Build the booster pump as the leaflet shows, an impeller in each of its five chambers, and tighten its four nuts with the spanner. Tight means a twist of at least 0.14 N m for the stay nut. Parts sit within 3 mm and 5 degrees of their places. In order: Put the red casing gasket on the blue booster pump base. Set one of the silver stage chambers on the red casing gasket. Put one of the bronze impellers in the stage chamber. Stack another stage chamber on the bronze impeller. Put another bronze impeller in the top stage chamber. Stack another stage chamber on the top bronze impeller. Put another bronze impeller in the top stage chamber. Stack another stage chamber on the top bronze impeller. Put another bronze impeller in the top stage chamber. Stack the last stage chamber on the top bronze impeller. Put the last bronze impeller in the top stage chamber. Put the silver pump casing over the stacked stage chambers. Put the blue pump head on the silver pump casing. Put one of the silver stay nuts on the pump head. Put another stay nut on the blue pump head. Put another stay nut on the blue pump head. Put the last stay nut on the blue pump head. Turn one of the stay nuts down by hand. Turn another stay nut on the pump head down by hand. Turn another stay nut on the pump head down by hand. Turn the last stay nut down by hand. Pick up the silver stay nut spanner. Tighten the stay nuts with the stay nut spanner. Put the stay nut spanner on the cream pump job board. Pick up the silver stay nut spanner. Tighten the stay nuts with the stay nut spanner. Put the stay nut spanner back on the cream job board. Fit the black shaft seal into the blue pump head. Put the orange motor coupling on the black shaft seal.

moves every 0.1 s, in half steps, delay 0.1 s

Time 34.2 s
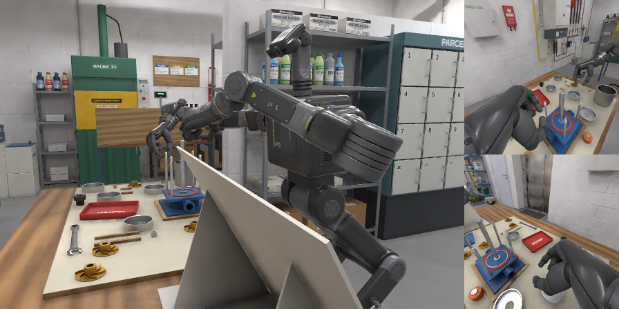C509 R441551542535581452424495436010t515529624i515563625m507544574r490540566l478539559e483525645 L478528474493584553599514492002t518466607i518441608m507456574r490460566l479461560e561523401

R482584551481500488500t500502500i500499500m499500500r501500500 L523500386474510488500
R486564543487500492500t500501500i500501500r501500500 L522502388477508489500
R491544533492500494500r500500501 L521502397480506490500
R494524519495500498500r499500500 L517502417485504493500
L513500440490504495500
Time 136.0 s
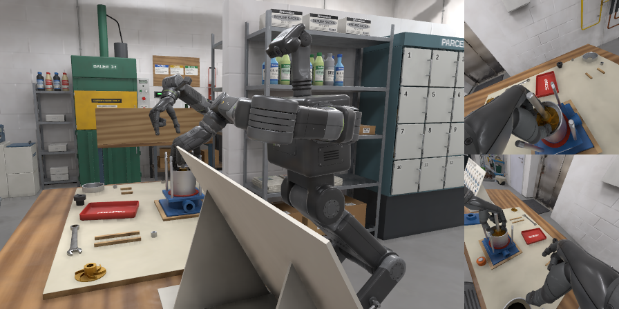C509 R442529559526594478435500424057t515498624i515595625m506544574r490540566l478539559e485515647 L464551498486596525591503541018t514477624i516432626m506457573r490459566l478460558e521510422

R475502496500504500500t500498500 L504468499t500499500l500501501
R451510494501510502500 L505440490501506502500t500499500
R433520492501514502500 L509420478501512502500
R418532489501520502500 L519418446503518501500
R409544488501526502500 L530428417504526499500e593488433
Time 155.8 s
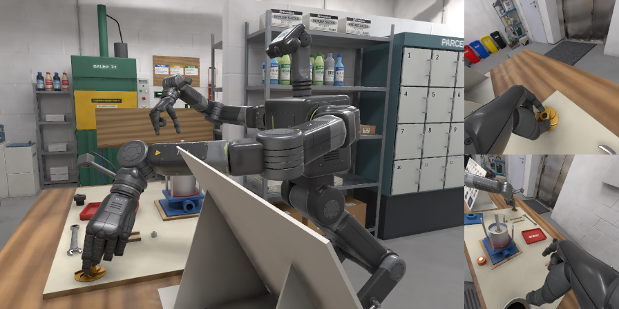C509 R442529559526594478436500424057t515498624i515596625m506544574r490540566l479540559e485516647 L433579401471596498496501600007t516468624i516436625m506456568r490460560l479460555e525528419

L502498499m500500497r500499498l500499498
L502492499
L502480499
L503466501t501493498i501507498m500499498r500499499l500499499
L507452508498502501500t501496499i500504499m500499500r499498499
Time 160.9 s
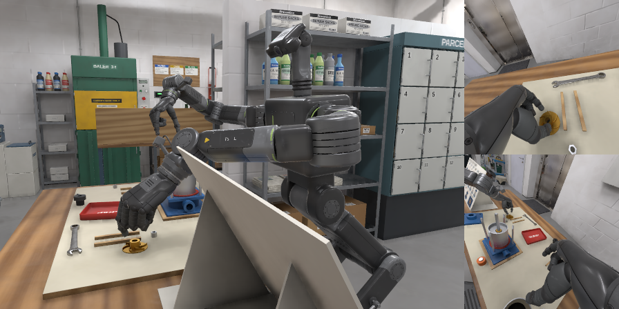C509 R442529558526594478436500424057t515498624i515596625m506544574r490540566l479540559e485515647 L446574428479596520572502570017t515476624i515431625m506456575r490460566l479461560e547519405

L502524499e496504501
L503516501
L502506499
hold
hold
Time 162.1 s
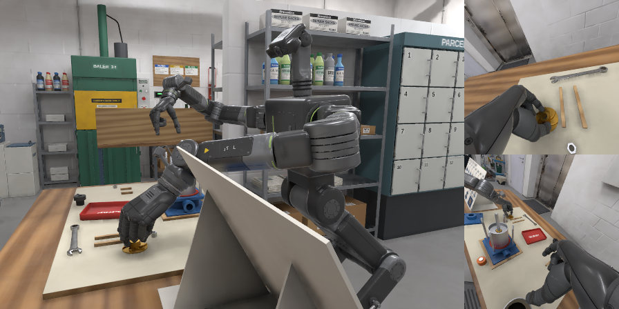C509 R442529559526594478436500424057t515498624i515596625m506544574r490540566l479540559e485515647 L446579429478596520572502570012t516473625i515435626m506456575r490460566l479461560e546521405

Lt499494500i500501500
Lt499493499
Lt500495498i501507498m500500499
Lt500492497i502512497m500500497r500500498l500499498
Lt501489496i503516495r500500497l501500497
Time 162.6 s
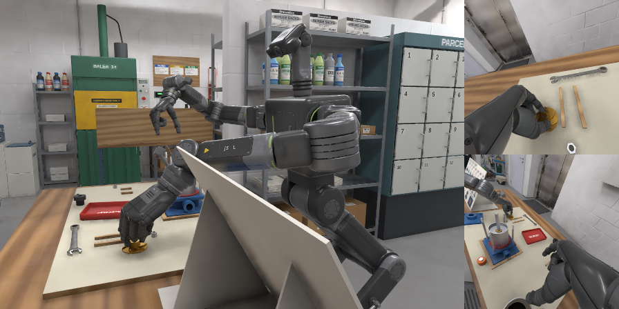C509 R442529559526594478436500424057t515498624i515596625m506544574r490540566l479540559e485515647 L446579429478596520572502570008t516469625i515436626m506456574r490460566l479461560e546521405

Li502514496m500500497l501500497
Lt501488497m500500497r500500497l501499497
Lm500500497r500500497l501500497
Lm500500497l500500498
Lm500500497r500500497l500500498
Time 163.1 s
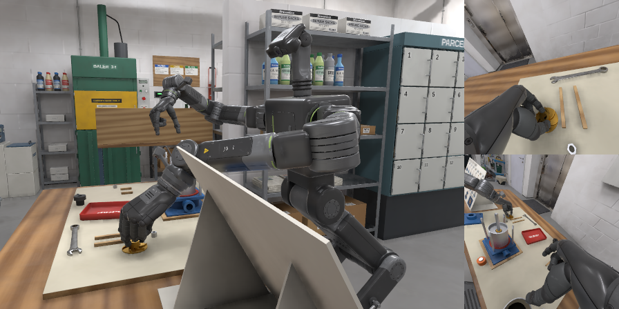C509 R442529559526594478436500424057t515498624i515596625m506544574r490540566l479540559e485515647 L445579428478596520572502570007t516469624i515438626m507456570r490460561l479460555e546521405

L504502501
L504496501m500500497r500499497l500499498
L504486501
L503472501m500500497r500499498l500499498
L501454504t500491498i501509498m500500497r500499498
L506438517t500494498i501506498m500499499r500498499l500499500
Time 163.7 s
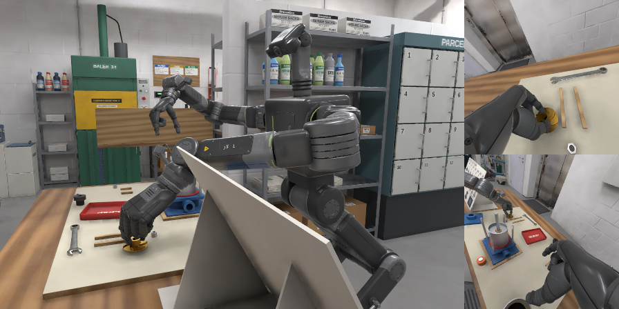C509 R442529558526594478436500424057t515498624i515596625m506544574r490540566l479540559e485516647 L446577429478596520572502570007t516469625i515438626m507456565r490459558l479459552e547520405

L512422534t500493498i501507498m500500501r499499501
L518414555t500492498i501509497e491462505
L518408570t500490497i501510497m499500500r500499500e482454510
L522410581t501489497i502511497r500499499l500500499
L524416587t501488497i502512497m500499498
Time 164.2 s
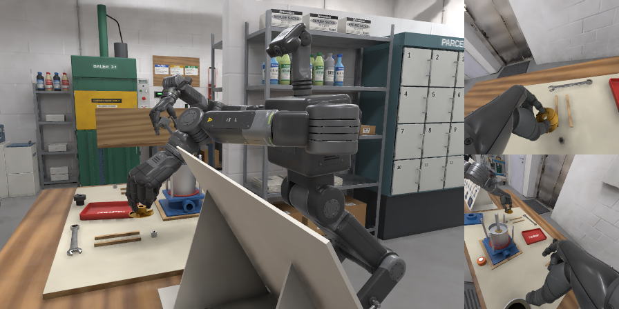C509 R442529558526594478436500424057t515498624i515596625m506544574r490540566l479540559e485515647 L448559438478596520572502570008t516470624i515438626m507456565r490458558l478458552e546513405

L526418591t501487497i502512496r500500499
L525420593
L527422594e458448532
L528426596
L528428598
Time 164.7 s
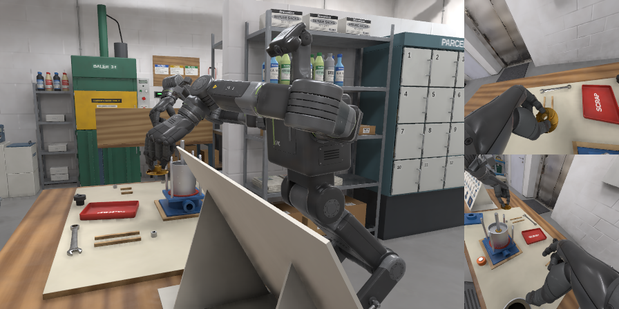C509 R442529558526594478436500424057t515498624i515596625m506544574r490540566l479540559e485515647 L454540460478596520572502570008t516469625i515439625m507455563r490457556l478459551e537502411

L529430600
L530434602
L529440600
L528452596e457450564
L525466589e463456562
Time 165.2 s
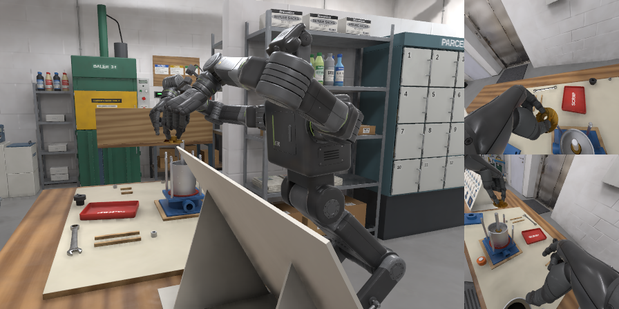C509 R442529559526594478436500423057t515498624i515596625m506544574r490540566l479540559e485515647 L460524485478596519572502570008t516469625i515439625m507455563r490457556l478459551e525490423

L520488563
L513504538
L507508514502500499500
hold
hold
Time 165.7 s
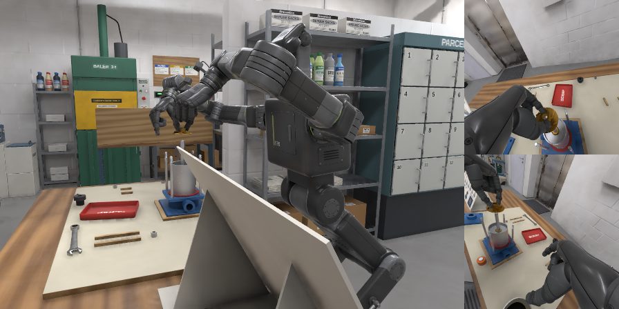C509 R442529559526594478436500423057t515498624i515596625m506544574r490540566l479540559e485515647 L464521499478596520572502570008t516469625i515439625m507455563r490457556l478459551e519485433

hold
hold
L502508499
L503520497
L503528497
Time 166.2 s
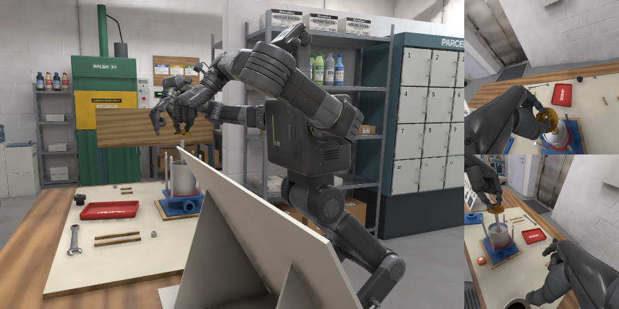C509 R442529559526594478436500424057t515498624i515596625m506544574r490540566l479540559e485515647 L464522499479596520572501570008t516469625i515439625m507455563r490457556l478459551e519485433

L503530497
L502536499499502498500
L502542499
L502552499500500500500
L504562499e490528497
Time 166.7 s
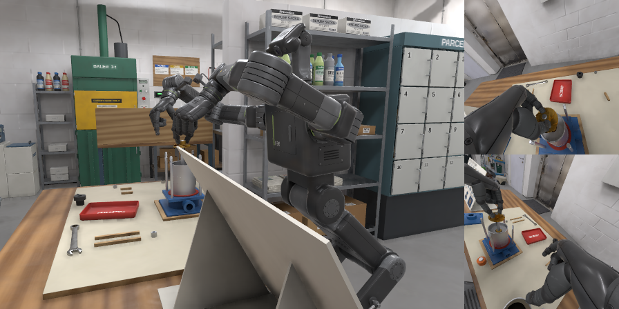C509 R442529559526594478436500424057t515498624i515596625m506544574r490540566l479540559e485515647 L464531499480596520572501569008t516469625i515438625m507455563r490457556l478459551e517489432

L504560499e492528494
L504550499e491524499
L504536499e496518495
L504528499
L502520499
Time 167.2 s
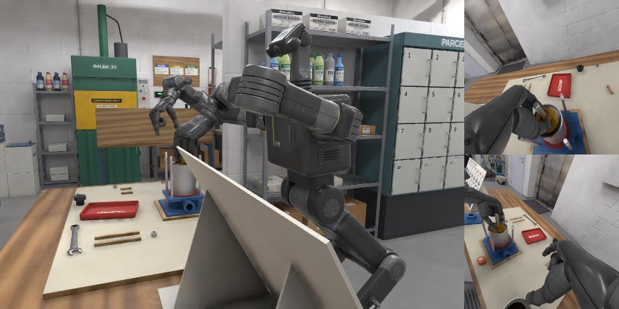C509 R442529559526594478436500424057t515498624i515596625m506544574r490540566l479540559e485515647 L464544499479596520572501569008t516469625i515438625m507455563r490457556l478459551e515496431

L502516499
hold
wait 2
Lt500494498i501506498
Lt499500500i500501500
Lt500501500i500499500
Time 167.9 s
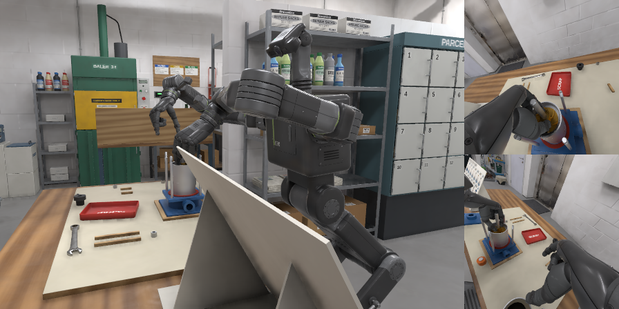C509 R442529559526594478436500424057t515498624i515596625m506544574r490540566l479540559e485515647 L464547499479596520572501569008t516469625i515438625m507455563r490457556l478459551e515498431

Lt500502500i500499500
Lt500502500i500498500
Lt500503500i500497500
Lt500505500i500495500m500502503r500501502l500500502
Lt499505500m500501503r500502506l500501503
Li500498500m500501508r500501505l501503504
Lm500501507r500501503l501502505
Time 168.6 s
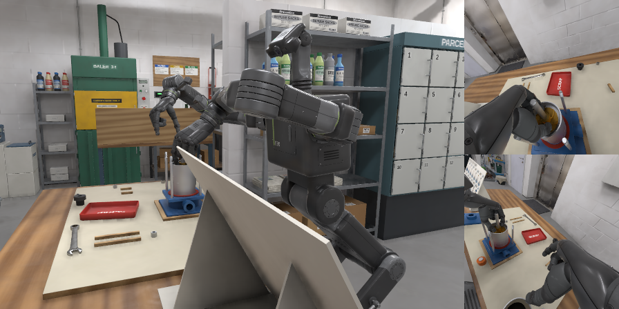C509 R442529559526594478436500424057t515498624i515596625m506544574r490540566l479540559e485515647 L464547499479596520572501569016t516475625i515432626m507456566r490459560l478459553e515498431

Lt499502500m500500506r500500502l500500503
Lt498501500m500501503r500500502l500500503
Lm499500502r500500502
Lm499500502r500500502l501500502
Lr500500502
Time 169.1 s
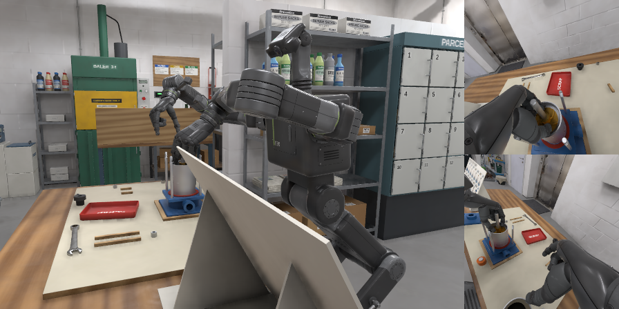C509 R442529559526594478436500424057t515498624i515596625m506544574r490540566l479540559e485515647 L464547499479596520572501569017t515476624i515432626m506457573r490459564l478461558e515498431

R504498501t500498500i500502500
R509500507500502500500t499492499i500508499 L504486499t499500500r500501501l500500501
R518506515500504500500t499490499i500509499 L504468499r500501501
R528520526498510501500t500493499i500507499 L502438499t500499500
R539536537499516503500 L503416497500502500500t501499500
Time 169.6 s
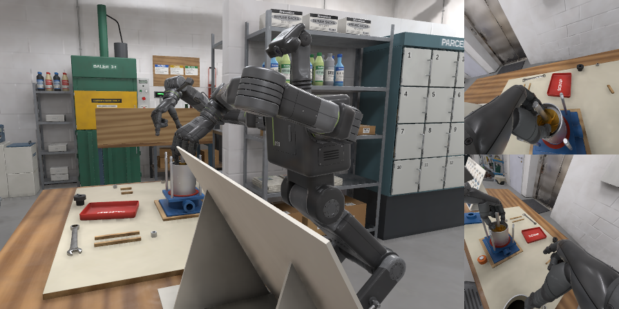C509 R444531561526594477434500425070t515489623i515604624m506544574r490540566l479540559e487515649 L464543499479596520572501569017t514476624i515431626m506457574r490460566l479461560e515497431

R544556546499522503500 L507400483500510500500e534454482
R546570547499526503500 L515402465503520501500t501499500
R542570540499524503500 L524428436503530501500
R537562532499520503500 L531462413503538501500
R526546520498512501500 L532490404503542501500
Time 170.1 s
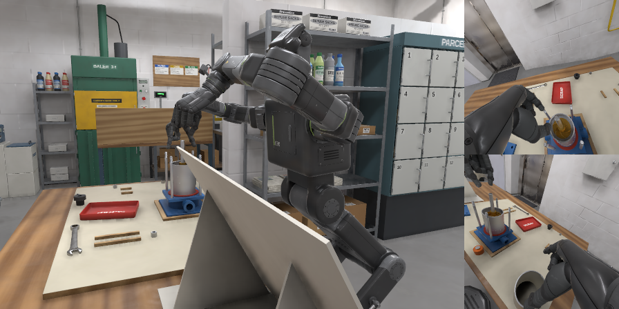C509 R453545571519594472421497438071t515488623i515604624m506544574r490540566l479540559e507516661 L467523491482596524581501558016t515475624i515431626m506457574r490460566l479461560e525489424

R516532516498508501500 L530504406503542501500
R507516508 L529510413503542501500e604552433
L528512418503542501500e605550444
L528514418503542501500e603548455
L527516416502542499500e592544467
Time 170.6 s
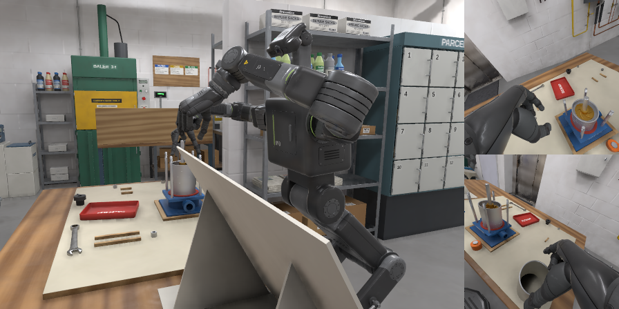C509 R456551574517594470418496442071t515488623i515604624m506544574r490540566l479540559e516514664 L475525470491595531597501526016t515475624i515431626m506457574r490460566l479461560e550502405

L528514412502542499500
L529512409502542499500
L531512408502540499500
L529510413502534499500
R500498500 L524506430502524499500
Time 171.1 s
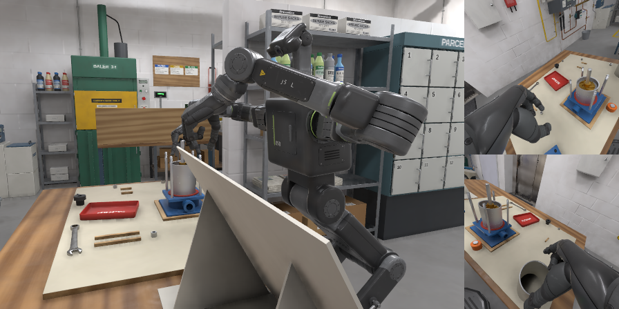C509 R456551574517594470418496442071t515488623i515604624m506544574r490540566l479540559e516514664 L482528449503594534600500492015t515475624i515431626m506457574r490460566l479461560e570511399

L516502454500516500500
L509500478
hold
hold
hold
hold
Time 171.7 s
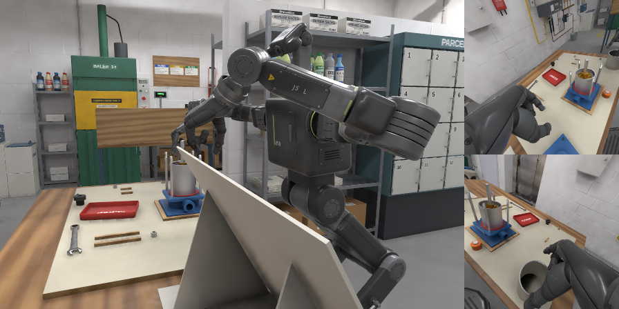C509 R456551574517594470418496442071t515488623i515604624m506544574r490540566l479540559e516514664 L485529440506594534598500483015t515475624i515431626m506457574r490460566l479461560e576513399

hold
R498500501 L498500501
hold
hold
R499500498
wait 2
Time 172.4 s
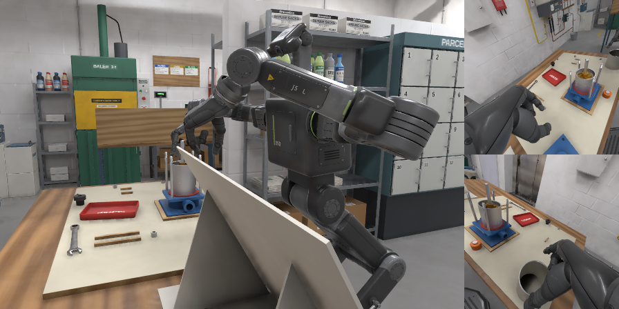C509 R456551574517594470419496442071t515488623i515604624m506544574r490540566l479540559e516514664 L485529441506594534598500483015t515475624i515431626m506457574r490460566l479461560e575513399

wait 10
R500512500
R498526501
R499540503
R501544502
R500540500
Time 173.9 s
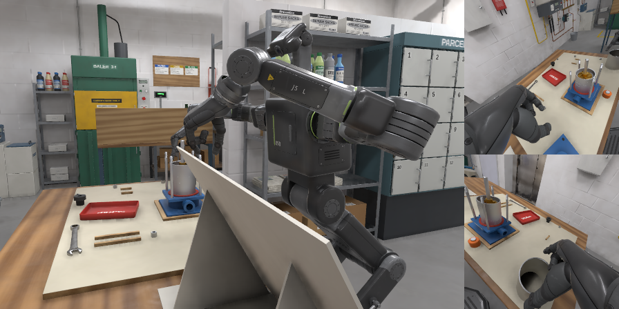C509 R456557574517594470419496442071t515488623i515604624m506544574r490540566l479540559e516514664 L485529440506594534598500483015t515475624i515431626m506457574r490460566l479461560e575513399

R500528500
R500514500
hold
hold
hold
hold
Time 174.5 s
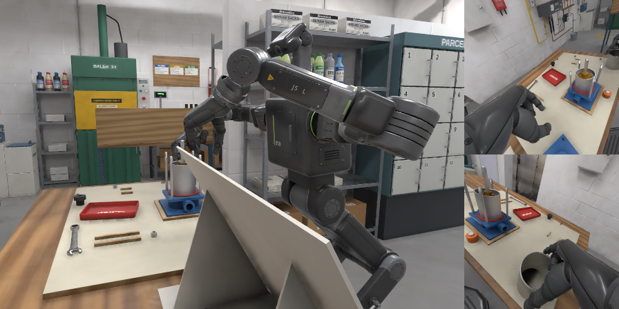C509 R456562574517594470419496442071t515488623i515604624m506544574r490540566l479540559e516514664 L485529441506594534598500483015t515475624i515431626m506457574r490460566l479461560e575513399

Rt500508501i500496501
Rt500509501i500495501
Rt500508501i500495501
R500500500502500499500t500506500i500502499
Rt500505500
Rt500501500i500504499
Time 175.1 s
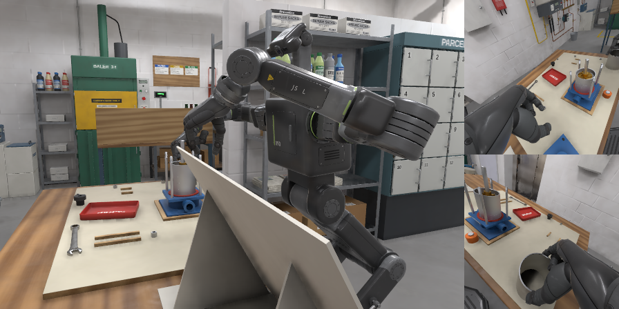C509 R456562574517594470419497442058t515498624i515597626m506544574r490540566l479540559e516514664 L485529440506594534598500483015t515475624i515431626m506457574r490460566l479461560e575513399

Rt500507501i500495501m500500499r500500499
Rt500513501i500487502m500500497r500500497l500500497
Rt500518501i500484502
R499498498m500500497r500500497l501500497
Rt500520500i500486501m500500497r500500497l501501498
Rt501520500m500500497l501501498
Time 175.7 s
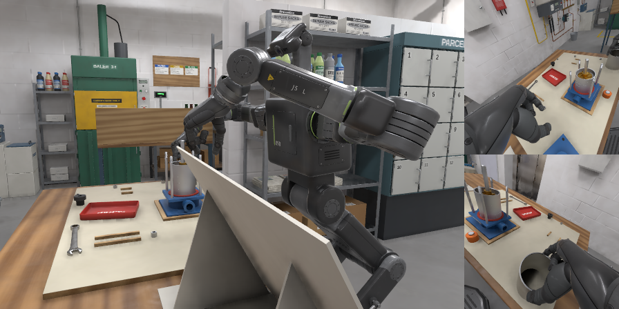C509 R456562574517594471419497442053t515500625i515593627m506544570r490540562l479540556e515514664 L485529441506594534598500483015t515475624i515431626m506457574r490460566l479461560e575513399

Ri501487501m500500497r500500497l500500498
Rm500500497r500501497l500500498
hold
Rm500500497r500501498l500501498
R499496498
hold
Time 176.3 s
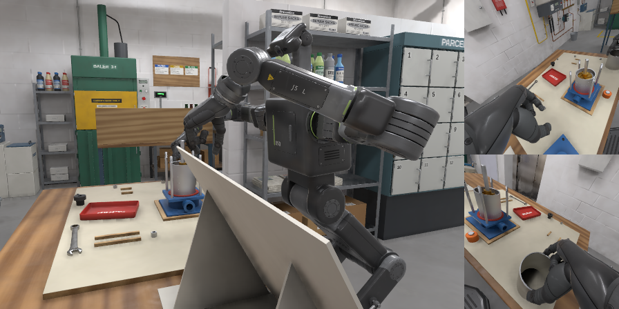C509 R456562574518594471418497442053t515501625i515594626m506544565r490541558l478541552e515514664 L485529441506594533598500483015t515475624i515431626m506457574r490460566l479461560e575513399

Rm500501498r500501499l500501499
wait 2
R500490500r500501499
R500480500
R499466498
R501452496498502501500
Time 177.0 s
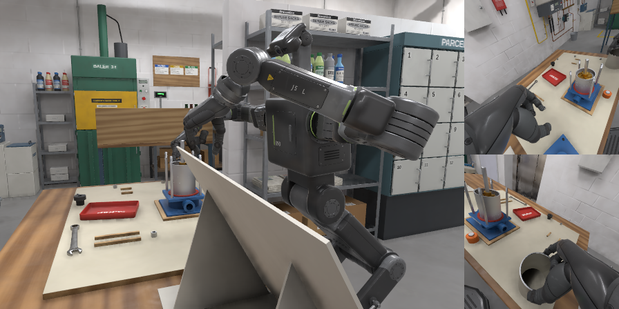C509 R456561574517594471418497442053t514502625i515594626m506545563r490542556l478542551e515514664 L485529441506594533598500483015t515475624i515431626m506457574r490460566l479461560e575513399

R503432484498506501500
R504416471500508500500
R506404451500512500500 L499500498
R508400433500514500500 L499500498
R509400423500518500500
